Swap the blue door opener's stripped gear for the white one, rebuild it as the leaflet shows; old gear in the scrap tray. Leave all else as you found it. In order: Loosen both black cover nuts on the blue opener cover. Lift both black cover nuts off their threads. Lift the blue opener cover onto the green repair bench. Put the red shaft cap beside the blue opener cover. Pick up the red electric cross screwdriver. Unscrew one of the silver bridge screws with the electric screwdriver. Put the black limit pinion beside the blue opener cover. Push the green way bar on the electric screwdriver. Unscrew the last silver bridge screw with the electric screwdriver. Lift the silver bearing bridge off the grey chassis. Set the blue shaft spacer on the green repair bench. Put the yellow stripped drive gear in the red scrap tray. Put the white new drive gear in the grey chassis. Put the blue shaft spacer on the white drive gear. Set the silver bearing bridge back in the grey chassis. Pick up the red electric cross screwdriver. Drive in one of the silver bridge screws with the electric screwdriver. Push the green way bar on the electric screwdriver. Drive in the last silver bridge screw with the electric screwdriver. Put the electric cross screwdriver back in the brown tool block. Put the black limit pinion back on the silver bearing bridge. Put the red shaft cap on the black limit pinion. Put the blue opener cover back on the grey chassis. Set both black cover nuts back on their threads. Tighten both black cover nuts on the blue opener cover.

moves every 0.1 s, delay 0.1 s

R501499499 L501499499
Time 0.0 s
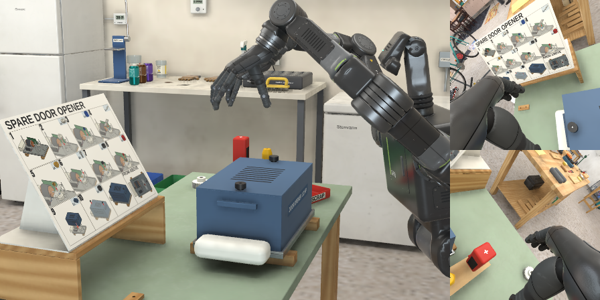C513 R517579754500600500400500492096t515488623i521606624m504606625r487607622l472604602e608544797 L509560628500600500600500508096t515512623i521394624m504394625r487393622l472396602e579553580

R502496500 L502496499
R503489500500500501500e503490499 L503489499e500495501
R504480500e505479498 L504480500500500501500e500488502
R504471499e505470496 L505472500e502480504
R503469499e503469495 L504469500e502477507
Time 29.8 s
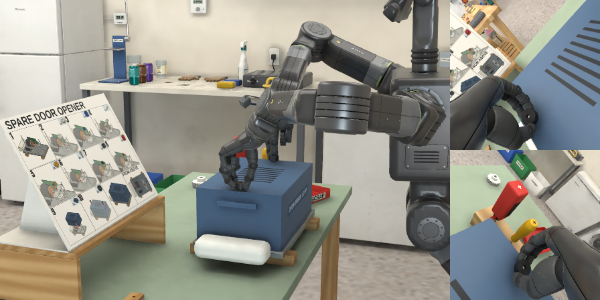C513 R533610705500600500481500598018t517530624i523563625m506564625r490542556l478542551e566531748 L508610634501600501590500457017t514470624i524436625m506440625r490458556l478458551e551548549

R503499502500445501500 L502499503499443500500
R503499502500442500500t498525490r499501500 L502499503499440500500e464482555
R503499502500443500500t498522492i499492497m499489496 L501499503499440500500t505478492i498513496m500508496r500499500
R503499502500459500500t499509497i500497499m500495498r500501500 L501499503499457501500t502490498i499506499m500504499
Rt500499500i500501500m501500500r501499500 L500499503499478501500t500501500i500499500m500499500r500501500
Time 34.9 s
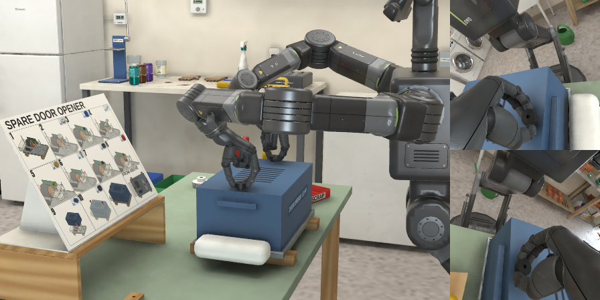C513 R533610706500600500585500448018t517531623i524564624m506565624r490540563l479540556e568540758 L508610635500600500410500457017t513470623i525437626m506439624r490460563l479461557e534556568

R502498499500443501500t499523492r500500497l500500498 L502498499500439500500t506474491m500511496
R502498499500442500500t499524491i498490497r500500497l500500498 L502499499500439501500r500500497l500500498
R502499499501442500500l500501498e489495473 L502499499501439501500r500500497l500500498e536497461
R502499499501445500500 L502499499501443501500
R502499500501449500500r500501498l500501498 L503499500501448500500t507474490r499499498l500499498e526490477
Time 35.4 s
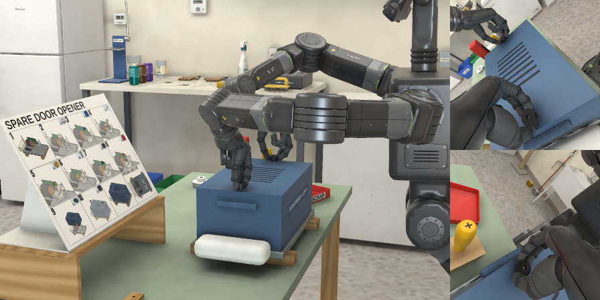C513 R533610706500600500592500539018t517530623i523563624m506564625r490540559l479540553e561539745 L508610635500600499488499401017t513470624i525437626m506439625r491460559l479461554e550554549

R502499500500451500500 L503499500501453500500
R503499500500450500500 L503499501501456500500
R503499500500450501500t498525491r500501499l500501499e505487499 L503499501500458500500t507474490r500499499l500499499
R503499501500450501500 L503499501500459500500
R503499501500451500500 L503499502500458500500e495497504
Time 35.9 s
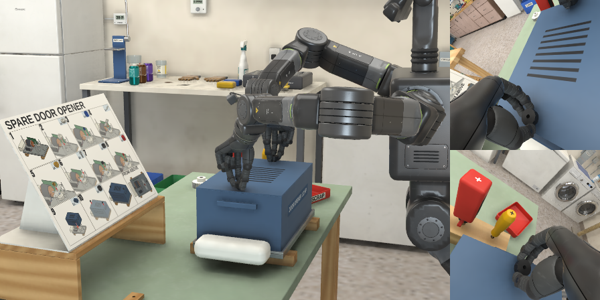C513 R533610705500600500535500594018t517531624i523563624m506564625r490541557l478542551e563534743 L508610634500600500559500419017t514470624i525437626m506439625r490459557l478460552e555551545

R503499501500451500500r499502499 L503499502500455500500t507474490i496518494r500499499l500499499
R503499501500452500500 L503499502500452500500
R503499502500450501500 L502499503499449501500
R503499502500447501500e520492529 L502499503499444501500e467481543
R503499502500444500500 L502499503500441500500
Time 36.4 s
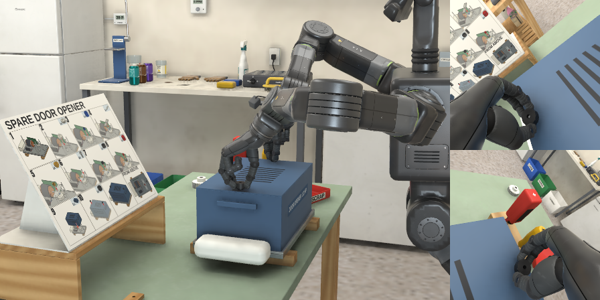C513 R533609705500600500456500590018t517531624i523563624m506564625r490543556l478542551e569531753 L509609634500600500599500483017t515471624i525437626m506440624r490458556l478458551e546546555

R502499502500442500500 L501499503500439500500e467481557
R502499502500451500500t498514496i499495499m500493498 L501499503499449500500t504484496i498510497m500505498
R502499502500471501500t500501500i500499500m500499500 L501499503499470501500t500498500i500501500m500501500
Rt500499500i500501500m500501500 Lt501501500i500499500m500499500
Rt499499500i500501500m500502500 L500500502t501501500i500498500m500499500
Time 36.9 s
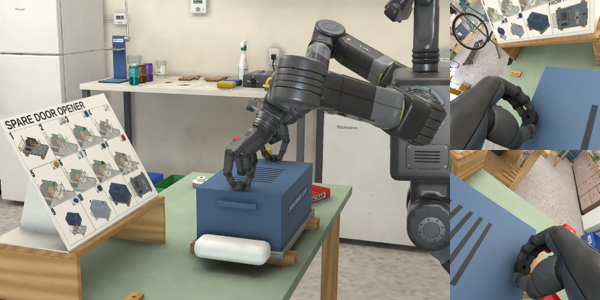C513 R533609705500600500408500538020t518529624i524564625m506565625r490543556l478542551e578532766 L509609634500600500583500555019t513472624i525436626m506438625r490458556l478458551e536541573

Rt499499500i500502500m500502500 Lt502502499i500498499m500499499
Rt499498500i500502500m500503500 Lt502502500i500497500m500498500
Rt499495500i500506500m500505500r500499502l500499501 Lt502507500i500492500m500491500r500501502l500501501
Rt498494500i500506500r500498506l501498505 Lt501506500i499494500m500490500r500502506l501502505
Rt498496500i500504500r500499504l500499503 Lt500503500l500501504
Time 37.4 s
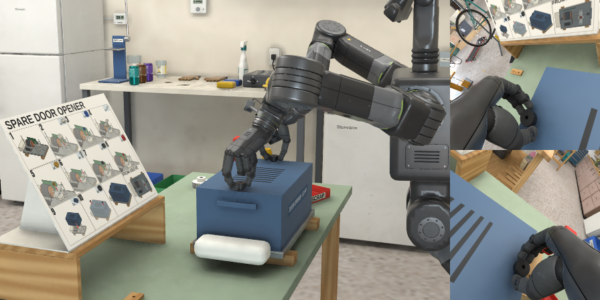C513 R533609706500600500408500538030t517525624i524569625m506570625r490542557l478542552e579532767 L509610635500600500583500555031t515477624i525430626m506432625r490459557l478459551e535542573

R502499500500502500500r501497504l501498505 L501499500500502500500t500499500m500498500l500501503
R501499500500519500500t499500500r500498504l500500503 L501499500500520500500r500500502l500500502
R501499500500540500500e477493468 L501499499500541500500r500500502
R500499499500553500500r500500502l500500502 L501499498500555500500r500500502l501500502
R501498498500556500500r500500502 L501498497500559500500r500500502e535516446
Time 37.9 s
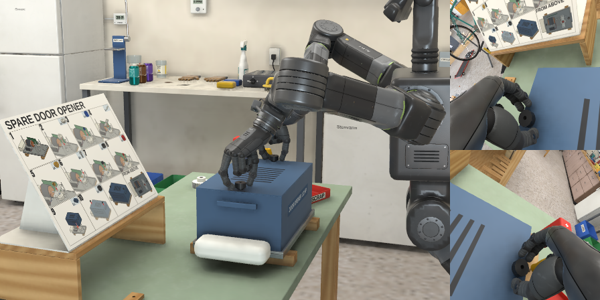C513 R533610706500600500419500559034t515522624i524571625m506571625r490539563l478540557e574531761 L509610636500600500594500533035t515478624i524428626m506428625r490460563l478460556e538543567

R501499499500555500500 L501498499501558500500r500500502l500500502
R501499501500553500500r500501501l501500501 L501498501501554501500r500500502l500500502
R501500502500550500500r500501501 L501499502501550501500
R501499502500549500500l501499501e488508482 L501499502501547501500e518508483
R501500501500547499500 L501498501501543500500
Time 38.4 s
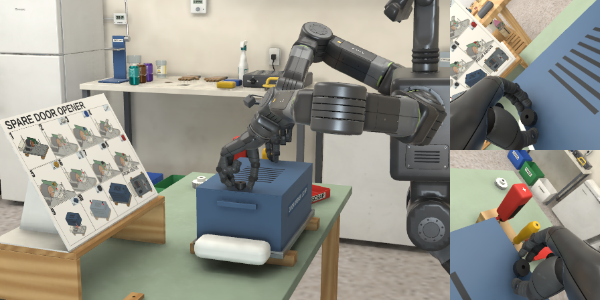C513 R533609706499600499496501600034t515522624i524571625m506571625r490540565l479540559e565534747 L509610635500600499584499445035t515478624i524428626m506428625r490460566l478460559e553551547

R501499500500548499500 L500497500501542500500
R501500501500549500500 L501498500501542500500
R501499501500548500500 L500499501501544500500
R501499501500548500500e499507504 L501499502500546500500
R501499501500550500500 L501499502500550500500
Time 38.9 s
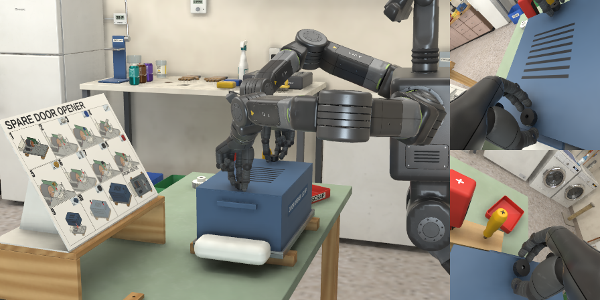C513 R533609705499600500569500572034t515522624i524571625m506571625r490540566l479539560e561538743 L509610634500600500527500404035t515478624i524428626m506428625r490460566l478460559e554553546

R501499501500553500500 L502499501500555500500
R501499501499555500500 L502499501501559500500
R501500502499557500500e512503527 L502498501501561500500e468503541
R502500502500557500500 L502498501500560500500
R502499501500557501500 L501499501499560501500e472498546
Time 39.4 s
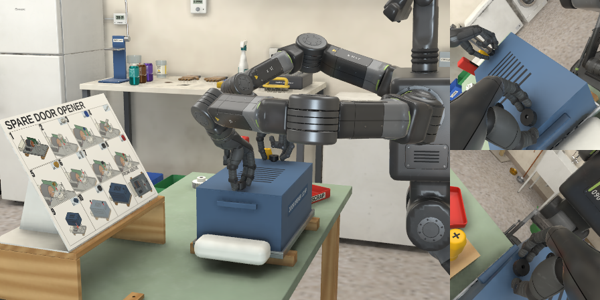C513 R533610705500600500600500491034t515522624i524571625m506571625r490540566l479539560e564541751 L509610635500600501441501420035t515478624i524428626m506428625r490460566l478460559e540557559

R502498500499556501500 L502500501499559501500
R502498501499557501500e531491536 L501499500499560501500e480496545
R502498501499546500500t500506500i500496500m500495500 L501498500499549500500t500495500i500506500m500505500
R502498500499525500500t500511500i500490500m500489500 L501498499499527500500t500490500i500512500m500510500
Rt500511500i500489500m500489500 Lt500489500m500511500
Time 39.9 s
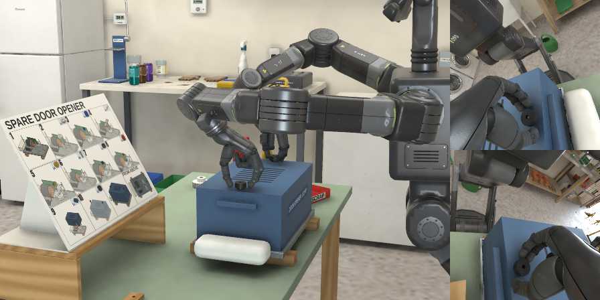C513 R533609706500600500550500413029t515525624i524569625m506569625r490540566l479539560e577537768 L509609635501600501400500507029t515475624i524431626m506430625r490460566l478460559e529556580

R501499498500501501500t500505499i500499500m500498499l500500499 L500499498499501501500t499500500m500504500
R501500499500489501500t501514495i499498498m500495496r500500497l500500498 L500500499499488501500t500499499i500503499
R501500500500468501500t502525490i498493497m499491495l501500497 L500500499499467501500t502489497i499508497m500504498r500500499l500500499e508502479
R500499499500450500500t502525490i498491497m499489495r500500497 L500500499500448500500t503477493i498513496m499509496r500500497l500500498
R501499498501443500500t502525491i499488497m500486495r500500497l501501497 L500499498500440500500t504475491i497514495m499511495l501500497e521500456
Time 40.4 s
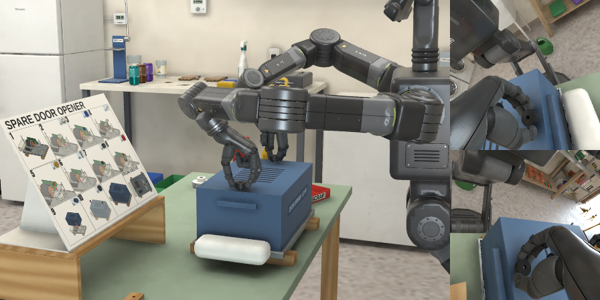C513 R534610706499600500561500420019t516531624i523564624m506565625r490540564l479539558e575539766 L509609635500600500400500493021t514473624i525437626m506437625r490460566l478460559e530556577

R502498498501442500500t501524491r500500497e473504462 L501499498501439500500t505474490i497516494m499511495r500500497
R502498498501441500500t499524491r500500497l500500498 L502499499500439500500t506473490i496517494m500511495r500500497l501499498
R502499499501441500500t499525490i498490497r500500497l500500498 L502498499500439500500r500500497l500500498
R502499500500442500500 L502499499500439501500r500500497l500500498
R503499500500443500500r500501497l500501498e492493477 L502499499501441501500e534497465
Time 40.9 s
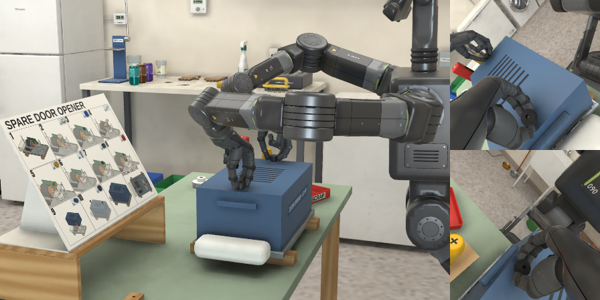C513 R533610706499600500599501512018t517531624i524563625m507564625r490540559l479539554e562541748 L508609635501600499460499408017t513470624i524437626m506438624r490460561l479460555e545556553

R503499500501446500500 L502499500501446501500i497518493r500499497l500499498
R503499500501449500500 L502499500501451501500e522488483
R502499500501449500500t498526490m499488495r499501499l500501499 L502499500500454501500
R502499500500448500500 L502499500500456500500t506474490r499499498l500499498
R503499501500449500500 L502499501500458500500
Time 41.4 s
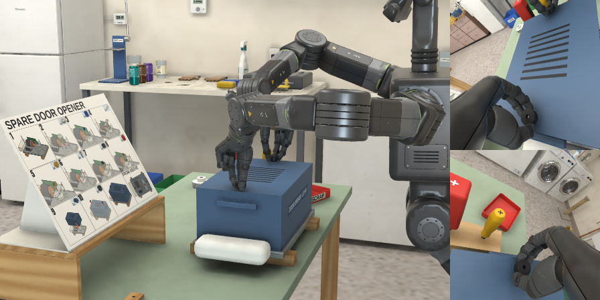C513 R533609705499600500555501584018t517530624i524563625m506564625r490541557l478541552e562537743 L508609634500600500543500410017t514470624i524436626m506438624r490459558l479459553e555552545

R503499501500450500500r500502499l500501499e508487507 L502499501500458500500e497500503
R503499501501450500500 L502499501500456501500r500498499
R503499501501450500500 L502499501500453501500
R503499501500448500500 L502499501499448501500
R503499502500446500500 L501499502499444500500e467482539
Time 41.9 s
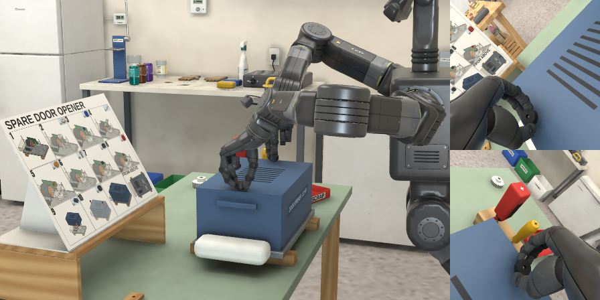C513 R533609705500600500484500599018t517530624i524563625m506564625r490543556l478542551e565533747 L509609634500600501589500454017t514470624i524436626m506439624r490457556l478458551e552551547

R503499502500444500500 L501499502499441500500
R502499502500442501500e529498540 L501499502499440500500e465482556
R502499502500448501500t498517494i499494498m500492497 L501499502499446500500t504482495i498512497m500506498
R502499502500467501500t499504499i500499499m500498499 L500499502499466501500t501496499i500503499m500501499
R502499502500486500500t500499500i500501500m500501500 L500499501499486500500t500501500i500499500m500499500
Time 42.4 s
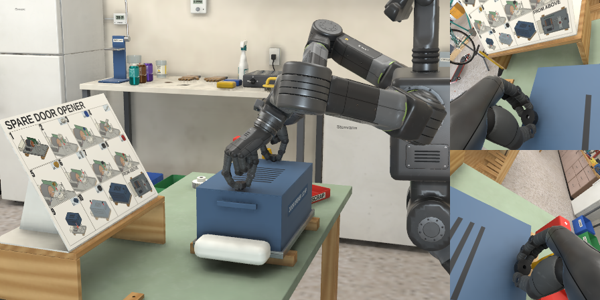C513 R533609705500600499413500549018t517530624i524563625m506564625r490543556l478542551e576532764 L509609634500600501589499545018t514470624i524437626m506439624r490457556l478458551e537543569

R501499501t500499500i500501500m500501500 Lt501501500i500498500
Rt499499500i500502500m500502500 Lt501501500i500498500m500499500
Rt499498500i500502500m500503500 Lt501501500i500497500m500498500
Rt499494500i499506500m500506500r500499502l500499501 Lt502506500i500493500m500492500r500501502l500501501
Rt498493500m500504500r500497503l501497503 Li500494500m500490501r500504503l501503503
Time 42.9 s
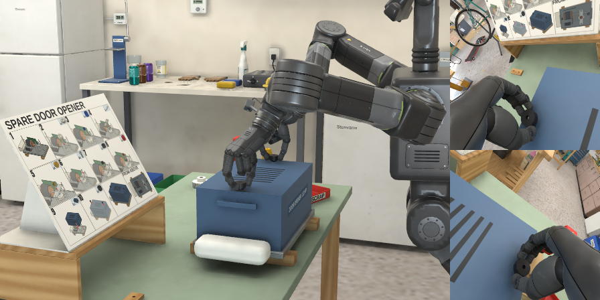C513 R533609705500600500408500538024t517527624i524566625m506567625r490543556l478542551e579532767 L509609634500600500583500555023t513474624i524434626m506436624r490457556l478458551e535543572

Rt498496500r500498506l500499504 Lm501493501r500501505l501502505
R501499500500501500500m500501500r500499504l500499503 Lt500501500m501498501r500501504l500501503
R501499500500515500500l501499505 L501499500500516500500t500499500r500499505l500500502
R501499500500536500500r500500502 L501499500500537500500m500501500l500500502e518504467
R501499499501551500500r500500502l501500504 L501499499500553500500r500499503
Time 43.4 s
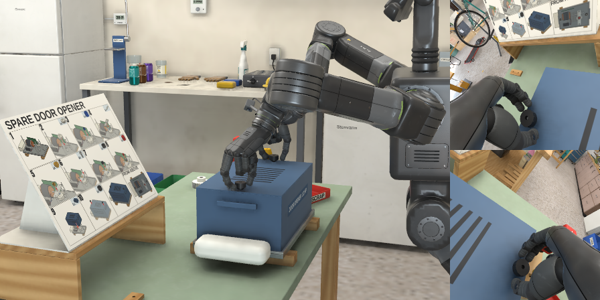C513 R533609706500600499413501549035t515522624i523571625m506572625r490540562l479539557e575532763 L509609635501600500590499544035t515478624i524428626m507428625r490459562l478461556e538544567

R501499498501556500500r500500502l500500502e472499458 L502499498501559501500r500500502
R501499499501556500500r500500502 L501499499501558501500l501500502
R501499500501553500500r500500502 L501498500501555501500r500501501
R501499501500551500500r500500502 L501498501500551500500r500501501e526512472
R501499502500548500500 L501498501501547500500l500500501
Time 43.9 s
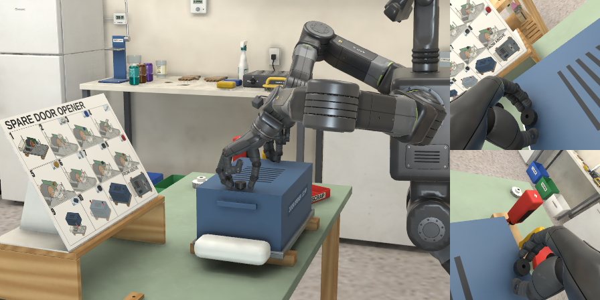C513 R534609705500600500476500597035t515522624i523571625m506572625r490540565l479539559e566533749 L509610634501600499593499463035t515478624i524428626m506428625r490459565l479461558e550550549

R501500502500548500500 L500498501501544500500
R501500501500548500500 L500499501501543501500
R501499501500549500500e494510495 L500498501501543501500
R501499501500548500500 L501498501501543500500
R501499501500548500500 L501498501501545500500
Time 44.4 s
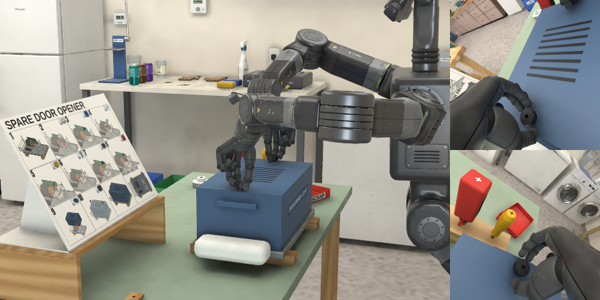C513 R534609705499600500561500579035t515522624i523571625m506572625r490540566l479539559e561539743 L509609634500600500536500407035t515478624i524428626m506428625r490460566l479461559e554554545

R501499501499550500500e501507509 L501499501500549500500
R501499501499552500500 L501499501500554500500
R501500502499554500500 L502499502500558500500
R501500502500557500500 L502499502501560500500e467504539
R501499501500557500500e517499530 L502499502500560500500
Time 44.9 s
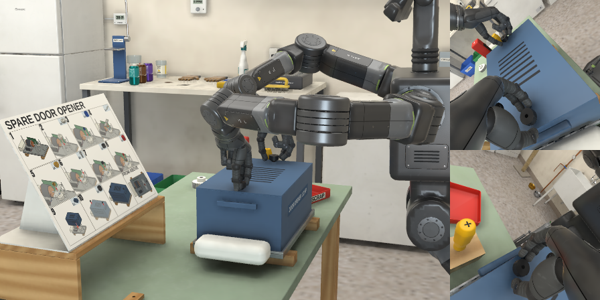C513 R533610705500600500600500504035t515522624i523571625m506572625r490540566l479539559e563542751 L509609634500600500452500412035t515478624i524428626m506429625r490460566l479461559e541557558

R502498501500557500500 L501498501500560500500
R502498501499556501500 L502499500499560500500e475498546
R502499501499557501500 L502500500499560501500
R502499500499549501500t500504500i500497500m500496500 L501499500499552501500t500496500i500506500m500505500
R502499500499530500500t500510500i500491500m500490500 L501499501499531501500t500490500i500512500m500510500
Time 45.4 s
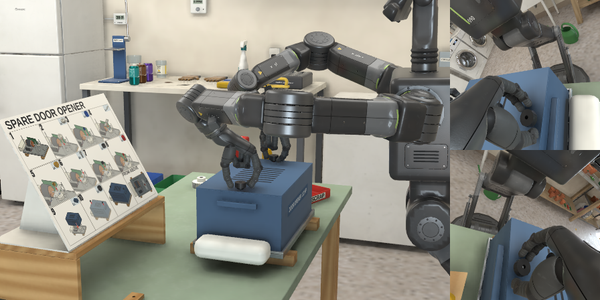C513 R533610706500600500569500427035t515522624i523571625m506572625r490540566l479539559e573540765 L509609635500600501402500482035t515478624i524428626m506429625r490460566l479461559e531557575

Rt500512500i500490500m500489500 L500499499499512501500t500491500i500509500m500508500
Rt500503499i501500500m500499499 Lt501493499i499504499m500503499e499497503
R500499499500492501500t501510497i499498499m499496498r500500498l500500499 L500500498499492500500t502484495i498507497m499505497r500500497l500500498
R500499500501472501500t502521492i499493497m499491495r500500497l501500497e483502482 L501500499499471500500t503475491i498513495m499510495l501500497
R501499499501454501500t502526490i498489496m499488495 L501499499499451500500t504474490i498514495m499511495r500500497
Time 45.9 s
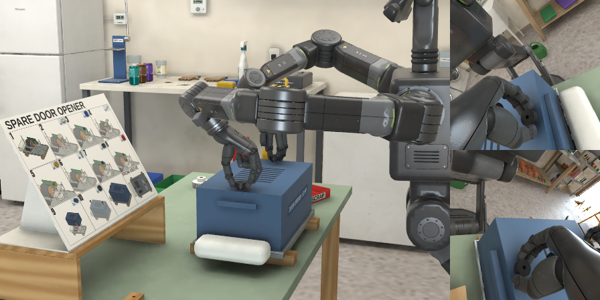C513 R534610706500600500549500413022t516529624i524565625m506566625r490540566l479539559e577539769 L509609635500600501400500508020t514471624i524435626m506436625r490460565l479461559e529556580

R501498498501444500500t501523491i499489496m500487494r500500497l501501497 L501499498500441500500t504473490i498516495m500511496r500500497l501499497e521500456
R502498498500442500500t500523491i498488496m500486494r500500497l501501497 L502499498501439500500t505474490r500500497
R502498498500441500500m500487495 L502498499501438500500r500500497l500500498
R502498499500442500500t499524491i498489497r500500497l500500498e481498465 L502499499500439500500t507474490r500500497l500500498e532499455
R502498499501442500500l500500498 L502499499500438500500
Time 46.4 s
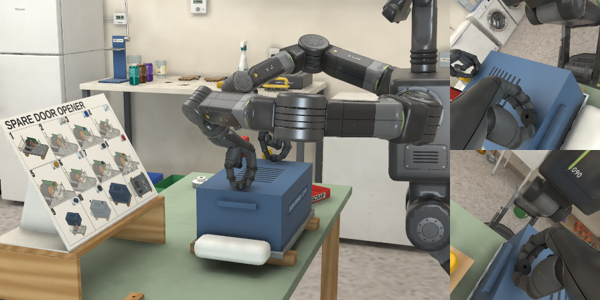C513 R533610706499600499598501480018t518531624i523563624m506564624r490540561l479540555e565542755 L508609635500600500431500427017t512469624i525437626m506438624r490460560l479460554e538557562

R502498499501443500500 L502499500500440500500r500499497l500499498
R503499499501447500500t498524491r500501498l500501498 L502499500501445500500e530493471
R503498500501449500500 L502499500501450501500
R503498500500450500500 L503499501501454501500t507474490i496516494r499499499l500499499
R503499500500448500500t497525490r499501499l500501499 L503499501500456501500e511491493
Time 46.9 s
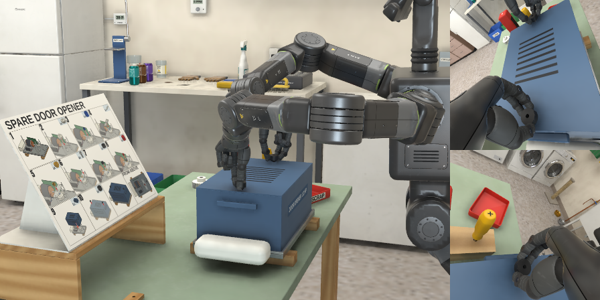C513 R533610705499600500571501570018t517531624i523563624m506564625r490541557l479541552e561539744 L508609634500600500525500403017t513469624i525436626m506438624r490459557l479459552e554554545

R503499500500447500500e505488500 L503499501500456500500
R503498501501448500500 L502499501500456500500t507474490r500498499
R503498501501450500500r500501499 L502499502500456500500e491489510
R503499501500450500500 L502499502500453501500
R503499502500450500500 L502499502500450501500e477482527
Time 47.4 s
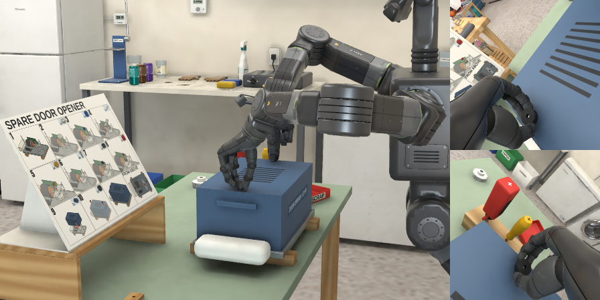C513 R533609705500600500494500600018t517531624i523563625m506564625r490542556l478542551e565534747 L509609634501600500583499445017t515470624i524436626m506439624r490457556l478458551e553549548

R503499502500449500500t497524491 L502499502500446500500
R502499502500445500500 L501499503500442500500e466477549
R502499502500443500500e528498540 L501499503499440500500
R502499502500445501500t498519494i499492498m500490497 L500499503499443501500t504479493i498513496m500507497
R502499502500463501500t500507498i500498499m500497499 L500499502499462501500t502493498i499504499m500502499
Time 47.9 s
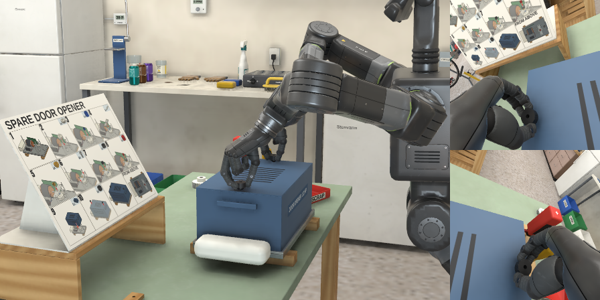C513 R533609705500600500419500559018t515531624i523563624m506565625r490542556l478542551e575533763 L509609634500600501594499534017t515470624i524436625m506439624r490457556l478458551e538540569

R502499502t501500500i500501500m500501500 L500499502499483500500t501500500i500499500m500499500
Rt500499500i500502500m500501500 Lt501501500i500498500m500499500
Rt499499500i500502500m500502500 Lt502501500i500498500m500499500
Rt499498500i500502500m500502500 Lt502501500i500497500m500498500
Rt499494500i500505500m500505500r500499501l500499501 Lt502505500i500495500m500494500r500501501l500501501
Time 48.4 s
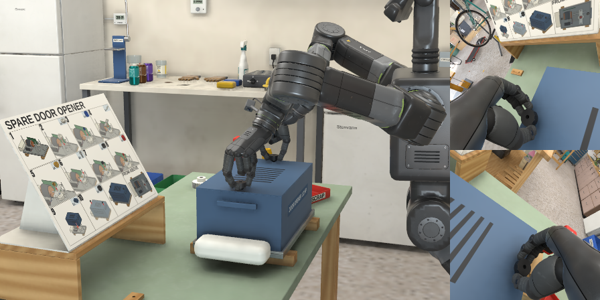C513 R533609705500600500408500539023t517528624i524566625m506566625r490542556l478542551e578533767 L509609634500600500584500555022t514473624i524434626m506437624r490457556l478458551e536539573

Rt499493500i500506500r500497503l501497503 Lt501506500i500495500m500491500r500501502l500501504
Rt499495500i500504500r500498506l500498505 Lr500502506l500501503
Rt499499500 Lt500502500m500497501r500501504l501501506
R501499500500511500500r500500503l500500502 L501499500500512500500r500501507l501501504
R501499500500531500500i500500501r500500502l501500502 L501499500500533500500t500499500r500501505l501501504e515505469
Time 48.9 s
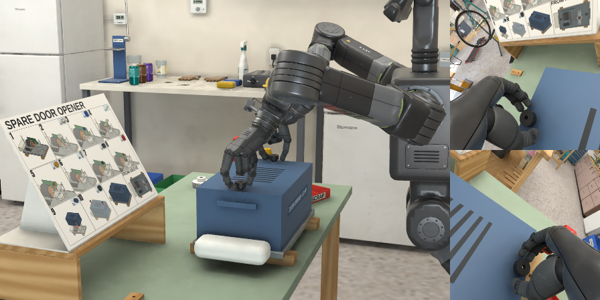C513 R533609706500600500408500539034t515522624i524571625m506571625r490540562l478539556e577533766 L509609635500600500584500554036t515479624i524428626m506428625r490459561l478460556e536540573

R501499499500549500500r500500502e472495461 L501499499501551500500r500501503l500500502
R501499498500557500500r500500502 L501499498501559500500r500500502
R501498498500556500500r500500502l500500502e477498460 L501499497501558501500r500500501l500500501e535519449
R501499500500554500500r500500502e483494463 L501499499500556501500
R501499502501551500500l500500502 L501498501501552501500
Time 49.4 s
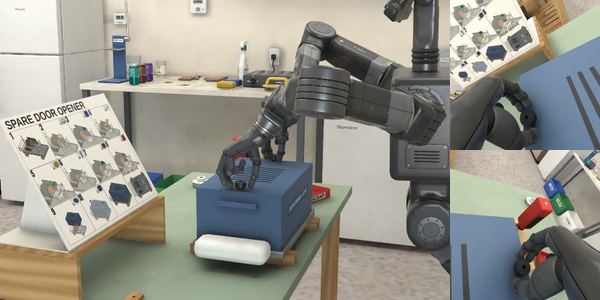C513 R533609705499600499465500594034t515522624i524571626m506571625r490540565l479539558e566531748 L509610634501600500597499474034t515478624i524428626m506428625r490460566l478461559e550546551

R501499502500549500500e489503478 L501498502501547500500
R501500502500548499500 L501499501501544500500
R500499501500547500500 L500498501501542500500
R500499500500547500500 L500498501501541501500
R501500500499547500500 L500498501501542501500
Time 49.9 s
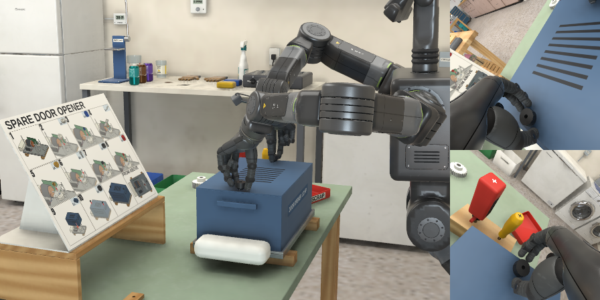C513 R533609705499600500544500590034t515522624i524571626m506571625r490540566l479539559e562535742 L509609635501600500552499415034t515478624i524428626m506429625r490460566l479461560e555551545

R501500501499547500500e497508502 L501499501500544500500
R502500502500546500500 L501499501500546500500
R501499502500549500500 L502499501500551500500
R501499501499553500500 L502499501500555500500
R501499501499556500500 L502498502500559500500e468503537
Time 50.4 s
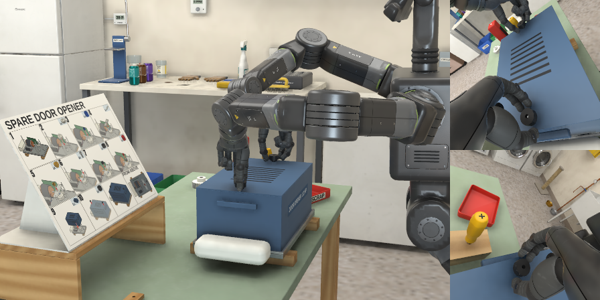C513 R533609705500600500592500539034t515522624i524571626m506571625r490540566l479539560e562538744 L509610634500600499487499401034t515478624i524428626m506429625r490460566l479461560e548554550

R501499501500557500500 L501499502500560500500
R502499501500557500500 L502499501500561500500e470499545
R502498501499557500500 L502499500500560500500
R502498501499557501500 L502498500499560500500e478497545
R502498501499555501500t500502500i500496500m501498500 L501499500499558501500t500498500i500503500m500502500
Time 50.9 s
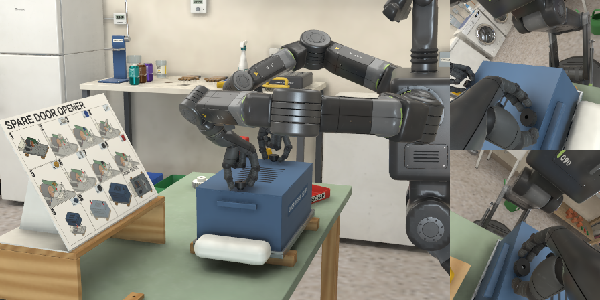C513 R533609705500600500580500440034t515522624i524571626m506571625r490540566l479539560e571538762 L509609635500600501406501465034t515478624i524428626m506429625r490460566l479461560e532555573

R502498500500538501500t500507500i500491500m501492500 L501499500499541501500t500493500i500509500m500508500
R502498500499518500500t500511500i500493500m500489500 Lt500489500i500512500m500512500
Ri500493499m500495500 Lt500497499i500502499m500502499
R500499499500498501500t500499500i500497499 L500500498499498500500t501489497i499504498m500503498r500500498l500500498
R500499499500481501500t501509497i499493498m500494497r500500499l500500499 L500500499499480500500t502479493i498509496m500506496r500500497l501500497e504497490
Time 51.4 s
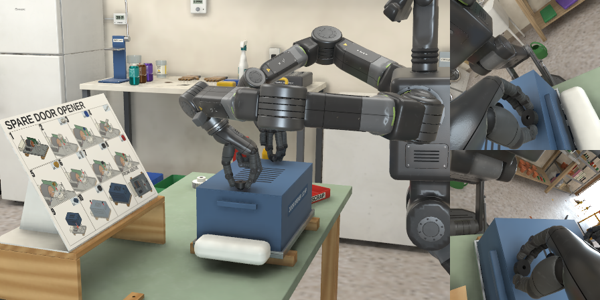C513 R534609706500600500547500412021t515528625i524564626m507565626r490540566l479539560e577536768 L509609635500600501401500510022t515473624i524435626m506436625r490460566l479461560e529555580

R501499500500460501500t501520493i498489497m499489495r500500497l501500497 L501499500499459500500t503474491i498513496m500511495
R501500500500446500500t502528489i497485495m499486493 L501498499500444501500r500500497l501499497
R501499499501442500500t501526490r500500497l501501497 L501498499500440500500t504475491i498514496m500511496r500500497e522501455
R501499499501442500500t501526490i497485495m500485494r500500497l501500498 L501498499500440500500l500500498
R501499499501442500500l500500498 L501499499500439500500r500500497l500500498e530498456
